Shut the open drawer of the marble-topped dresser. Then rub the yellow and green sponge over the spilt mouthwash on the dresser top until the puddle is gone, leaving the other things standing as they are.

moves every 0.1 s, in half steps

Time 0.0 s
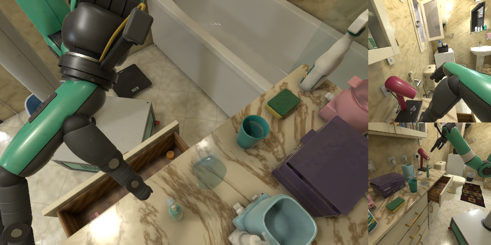C562 R469567253529569434417484446119t521486652i530630654m506630655

hold
R495510511501496502500
R488528525502490503500
R480546542504484507500
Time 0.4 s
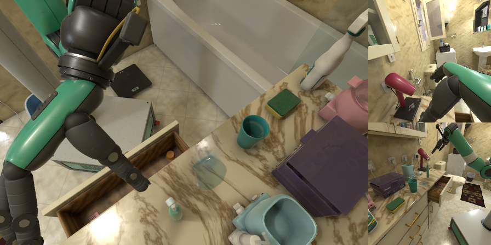C562 R467571257531571437420483442119t521486652i530630654m506630655

R476562557506478508500
R473572567506474508500
R469574569506474508500
R470574571508474509500
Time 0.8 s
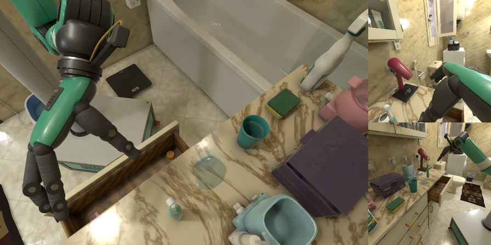C562 R462585270536575445432481429119t521486652i530630654m506630655

R470574571508472509500
R472572572508472509500
R471572575508474509500
R473572574506474508500
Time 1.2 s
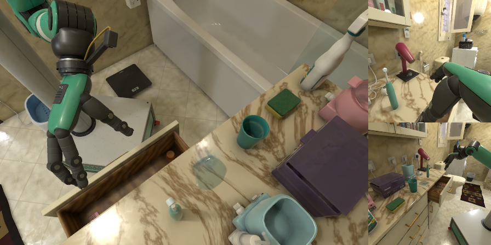C562 R455604289541582459452481414119t521486652i530630654m506630655

R473572574504474507500
R473570574506474506500
R471570575506474506500
R472570577503476505500
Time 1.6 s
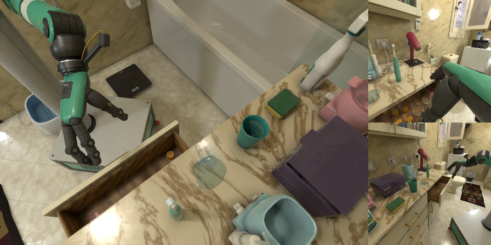C562 R449620306544585470471482406119t521486652i530630654m506630655

R472570577503476505500
R477572576505476504500
R481574576504476502500
R488580571502474503500
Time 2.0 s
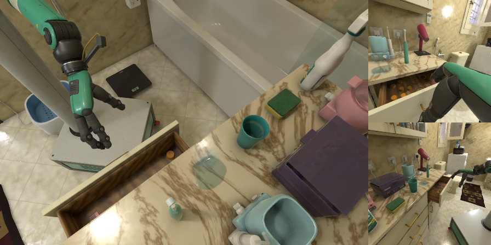C562 R445636323545587480489483402119t521486652i530630654m506630655

R498586564502472503500
R509590549501474502500
R518594534501478502500
R520582515501484502500
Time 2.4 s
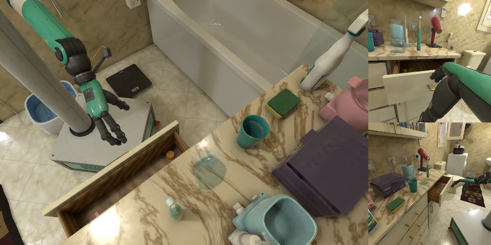C562 R447656333546588489507484402119t521486652i530630654m506630655

R517562500501490502500
R511536495
R505514497
hold
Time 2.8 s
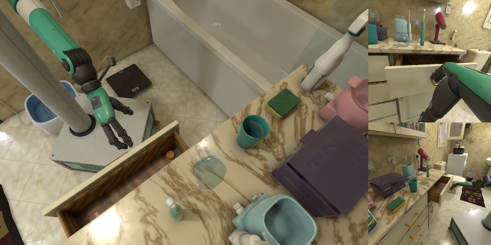C562 R449662333546588490510484402119t521486652i530630654m506630655

hold
R513500487
R523500473499500498500
R529500461
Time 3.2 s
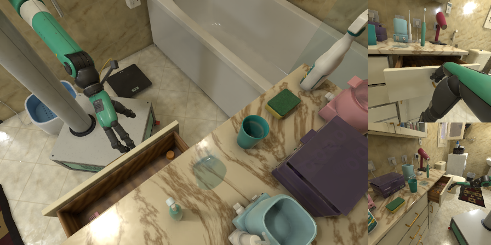C562 R452663329546588490510484402119t521486652i530630654m506630655

R533500456501500497500
R540500452501500497500
R542500448499500498500i501504499
R544498446499500498500
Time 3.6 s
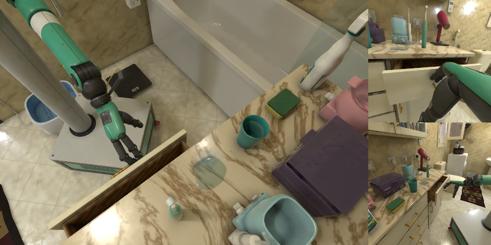C562 R460663318548587490509483402119t521486652i529627654m506630655

R542498448501500497500i501505499
R540498449i502505498
R537500451498498497500i502505498
R533500456i502505499
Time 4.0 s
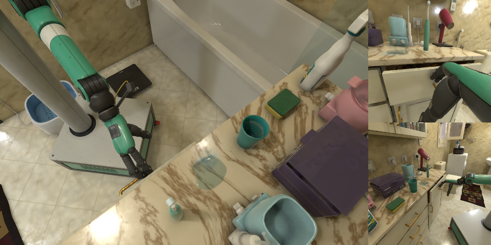C562 R469663307550586490509483402119t521486652i530629654m506630655

R529498464499500498500i502504499
R524498472
R517500479499500498500i501504499
R510500486
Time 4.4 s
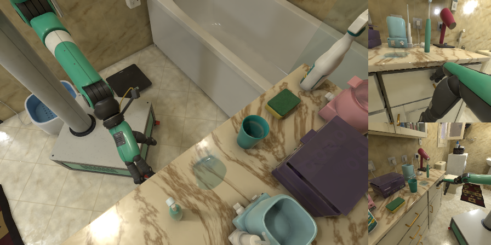C562 R473663302550586489509482402119t521486652i529626655m506630655

R507500493i502508497
Ri503511496
Ri503513495
R503500501t500502501i502506498m500497500
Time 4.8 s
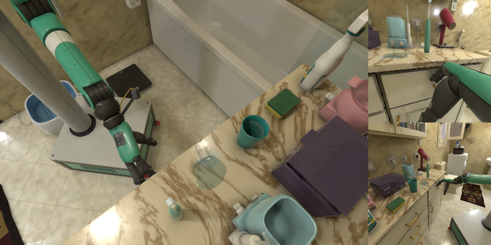C562 R473663301551585488508482402119t521486652i529623656m506630655

R494494516503496501500t500504501i501502499m500495500
R487484538504494502500t500505501i501500499m500495500
R484468562508490502500t500503501i500502499m500499500
R493448572512486499500t500507502i500502499m500498500
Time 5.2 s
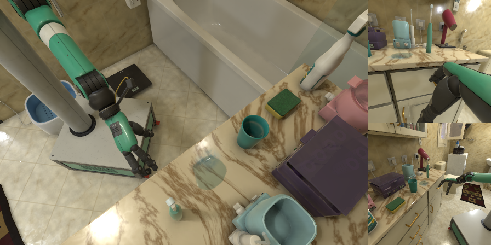C562 R470657311551586495513486402111t522491653i530619657m506626654

R512430564513482498500t500501500i500507498m500498500
R531418549513478498500t500501500m500499500
R545410530511476498500t500509502i500501500m500496501
R553408517508476497500t500499500i500502499m500499500
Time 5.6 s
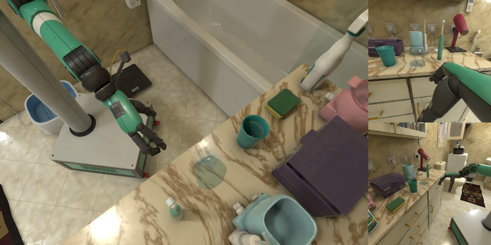C562 R478639321551585509528493404104t522497655i529621656m506623655

R562410509507478496500t500505501m500498500
R567414503504480495500t500510501i500498501m500497500
R575418500502480496500t500517502i500495501m500494500
R582424503501482497500t500493498i500508498m500502500
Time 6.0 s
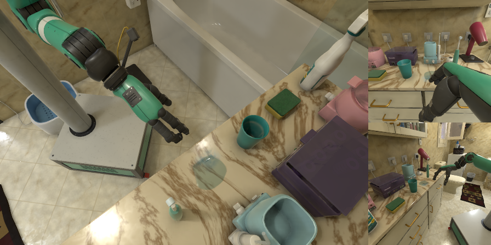C562 R493621322551584518542494409089t522508656i529616657m506618655

R585434505499484498500i500506498
R588440508499486498500
R593446512498488497500
R596452517498490497500
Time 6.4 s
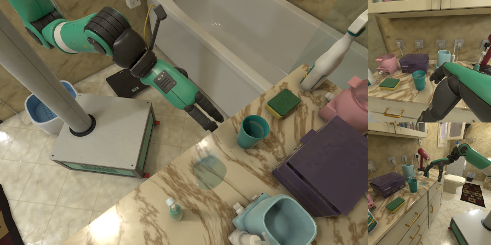C562 R513608325550584522551492414109t521494653i529623655m506623655

R598462523496490498500t500499500
R598472528496492498500
R601484531496494498500
R603494532496494498500
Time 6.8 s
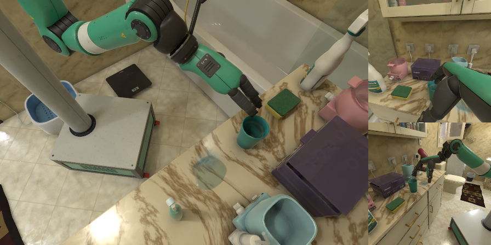C562 R532603330549584522555490417110t521493653i529623655m506623655

R602504530497496499500
R602514525498498501500
R602528518500498500500
R599538511501498502500
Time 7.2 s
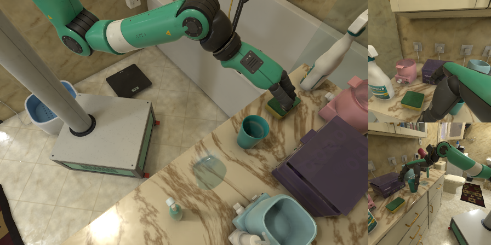C562 R558607336547585523558490419110t521493653i529623655m506623655

R591544506502498503500
R583550505502500503500
R561548505
R537538504
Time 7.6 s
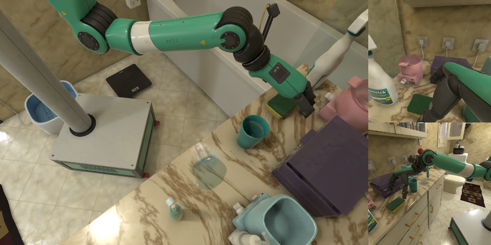C562 R574617338544586525559493419110t521493653i529623655m506623655

R514522503
R503508501502500499500
R499502498
hold
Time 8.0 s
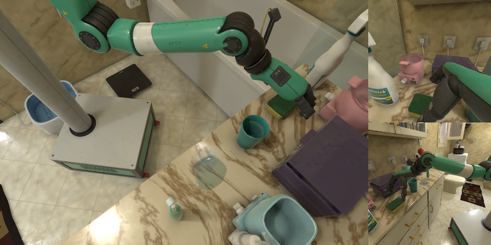C562 R575619338545586525559493419110t521493653i529623655m506623655

hold
hold
R505518504t500505500i500496500m500495500
R512538507t500511500i500490500m500489500
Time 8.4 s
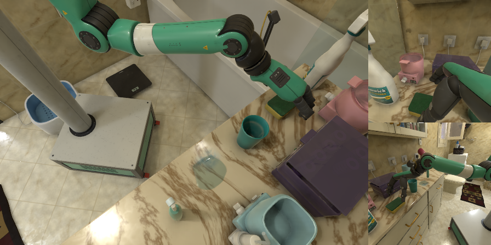C562 R576622338545586526559493419104t522496654i529620655m506621655

R514548507t500511500i500490500m500488500
R514548507499498498500t500510500i500491500m500488500
R514546507t500510500i500491500m500488500
R512538507t500510500i500491500m500488500
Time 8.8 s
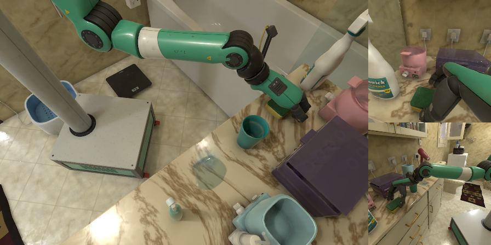C562 R579632340545586526560493420076t522509654i529607655m506605655

R505522504500500500500t500509500i501491500m500488500
Rt500509500i501491500m500488500
Rt500509500i500490500m500495500
Rt499509500i500490500m500494500
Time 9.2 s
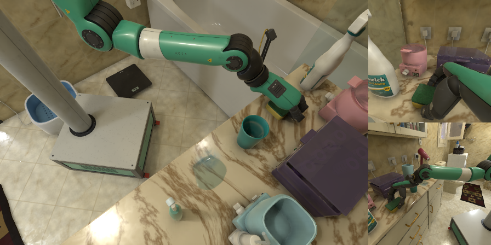C562 R579634340545586526560493420057t522518654i530596655m506594655

Rt499509499i500494499
Rt500502499m500496499
Rt500508499i500493499m500494499
R500498500t501513498i500489498m500492498
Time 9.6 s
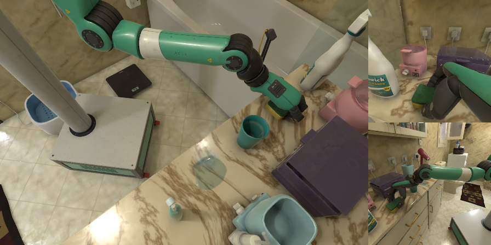C562 R579634340545586526560493420050t522521653i530590654m506591655

R499482498t501515498
R499460496500502500500t500514498i500491498m500493498
R492436484500510500500t500510499m500494499
R482420473500518500500t500506499i500496500
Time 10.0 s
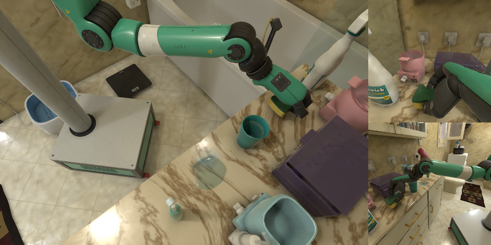C562 R578623338546585523555493417038t522527653i530584653m506587654

R473418463500526500500t500503500m500496500
R467426455498532501500t500502500i500498501
R461436454499534503500t500502500i500499500
R457442454501534502500
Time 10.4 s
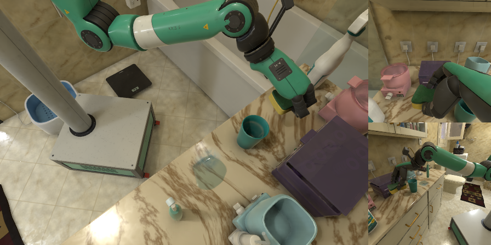C562 R570608328551585512534493406042t522524653i530586655m506586655

R453452452500536500500
R452462450498536501500t499504500
R448470448499534503500t499503500
R445478448501534502500
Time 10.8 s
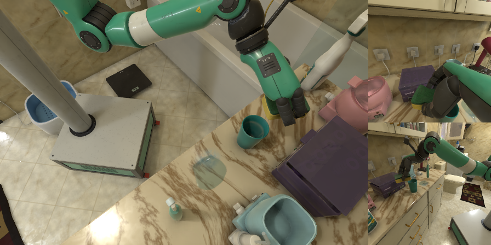C562 R559600316552585499509493401044t521521654i530586654m506586655

R441488448500536500500
R439494449498536501500
R439500449498536501500
R436508449500536500500i500499500
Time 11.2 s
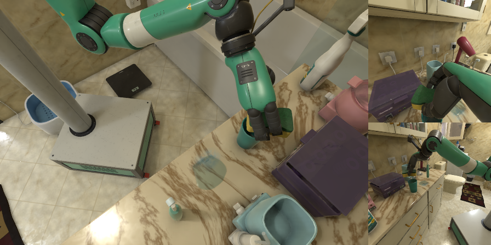C562 R546599305551585485482493402045t521521654i530586654m506586655

R436516452500536500500
R435522454500536500500
R438530458499534503500
R438538462499534503500
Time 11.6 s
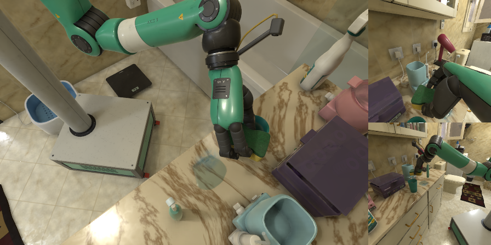C562 R532604294545585473457493410045t521521654i530587655m506586655

R440550468501536502500
R440562473501536502500
R445572479499532503500
R454576485499526503500
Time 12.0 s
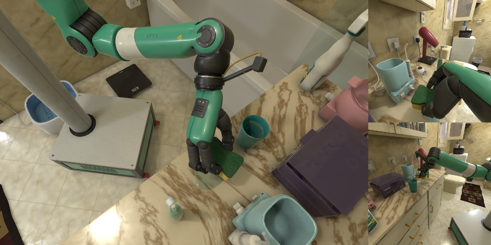C562 R520616289538585464438494421045t521521654i530587655m506586655

R468568492499518503500
R483550497499510503500
R493528500
hold
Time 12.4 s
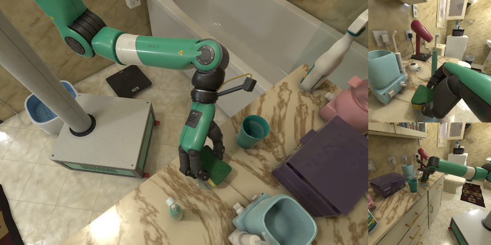C562 R515628288533585460432493427045t521521654i530587655m506586655

hold
hold
R502516499
R500532500
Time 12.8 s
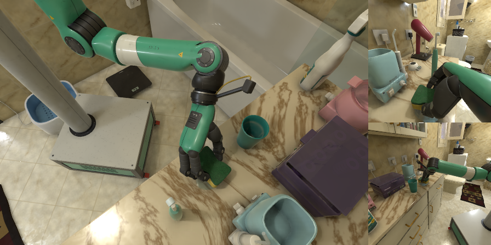C562 R515630288533586460432493427045t521521654i530587655m506586655

R499534503
R501528509
R511516524
R521508534t500504499
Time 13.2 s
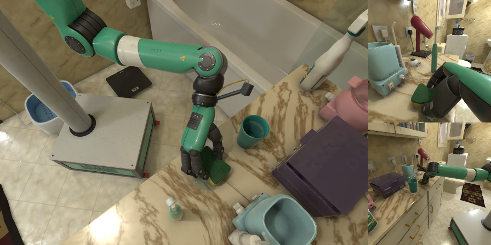C562 R517634291533585460432492427045t522522654i530587655m506586655

R532504519
R534502494
R511502466
R479502447m500497500
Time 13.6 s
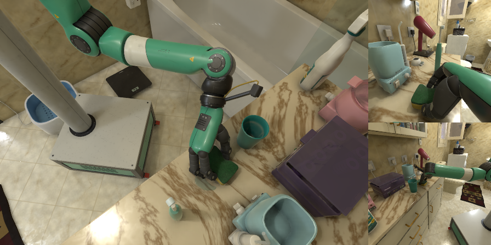C562 R520635288533586460432492427046t522520653i530587655m506585654

R456502445
R446502459
R447502490
R459502518
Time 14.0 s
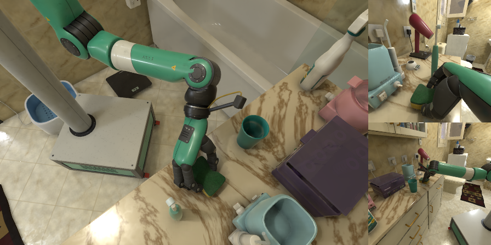C562 R510635283533586461432493427046t523520653i530587655m506585655

R486502541
R517502554
R541504554
R552502542
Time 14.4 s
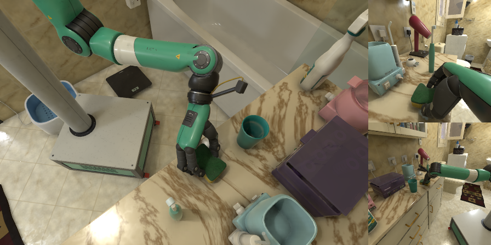C562 R515635293533585460432492427046t522521653i530587655m506586655

R553502515
R545502484
R514502459
R480502446
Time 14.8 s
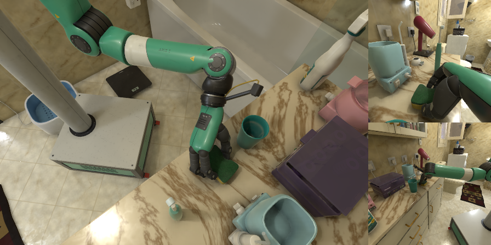C562 R521635290533586460432492427046t522520653i530587655m506585655

R458502444
R448502455
R446502484
R453502512
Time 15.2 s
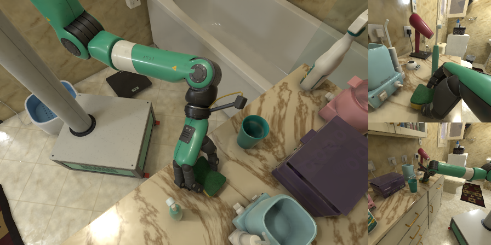C562 R510635282533586461432493427046t523520653i530587655m506585655

R481502537
R514502553
R538502556
R550502546
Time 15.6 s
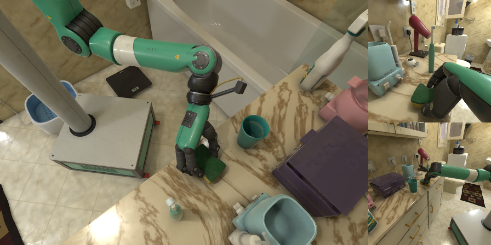C562 R514635293533585460432492427046t522521653i530587655m506586655

R552502527
R546498510
R529480500502498499500
R513456494502496499500
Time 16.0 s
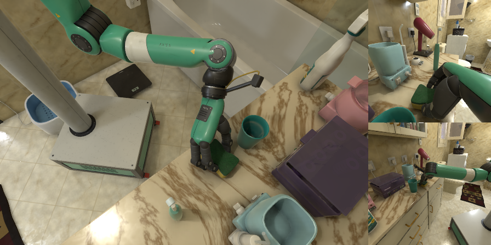C562 R522632295533586460432493427046t522521653i530587655m506586655

R507430488502488499500
R507416486501482497500
R507428486501482497500
R508448490499484498500
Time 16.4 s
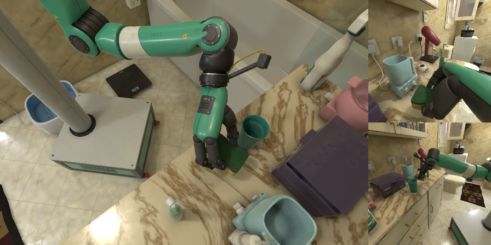C562 R524616292539585465441494419046t522521653i530587655m506586655

R507474496
R502492499
hold
hold
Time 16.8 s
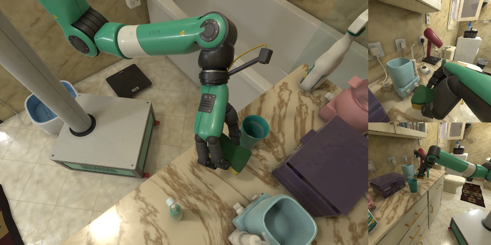C562 R525614292540585466443494418046t522521653i530587655m506586655

R510478500499490498500
R524456503499480498500
R539448512500472500500
R556448522498466501500
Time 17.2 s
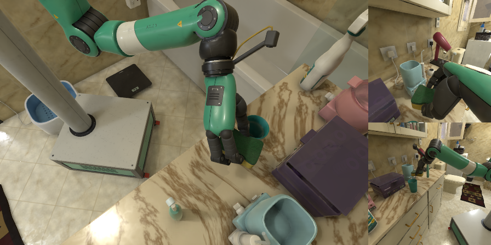C562 R530607293545585471455494411046t522521653i530587655m506586655

R566456533498462501500
R570468542500462500500
R569478548500464500500
R568486551500464500500
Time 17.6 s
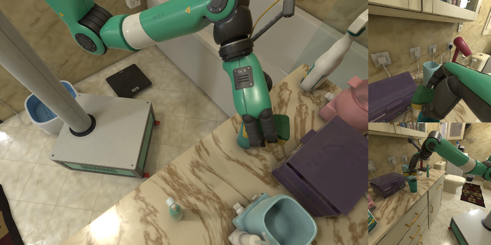C562 R547599304550585485484492402046t522521653i530587655m506586655

R567496553500462500500
R567504556502462499500
R562514557502464499500
R559522555500464500500
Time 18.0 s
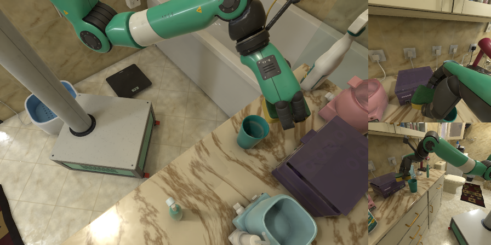C562 R561600316551586500512492401046t522521653i530587655m506586655

R554534555500462500500
R552544556502462499500
R550554556502464499500
R544564555502464499500
